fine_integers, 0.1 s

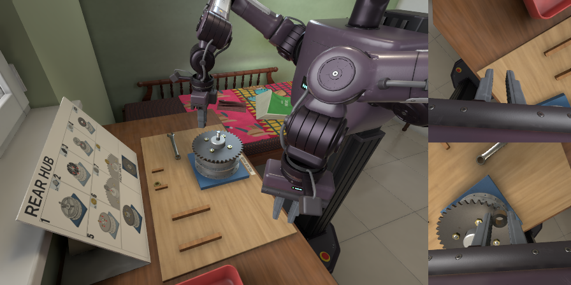R 450 -130 161, 0 -1 -100, -50 -86 1, 23. L 402 267 168, 0 0 -100, 80 -60 0, 19. Base. Camera 633 459 552, -28 -74 -61, -94 34 2
44998,-13019,16075,30269,-8167,29,2272,40170,26718,16837,-28120,-14001,26,1884,0,0,0

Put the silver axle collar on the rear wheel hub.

43370,-8380,18522,30299,-8155,-36,949,40164,26740,16815,-28130,-14006,30,1884,6,-2,0
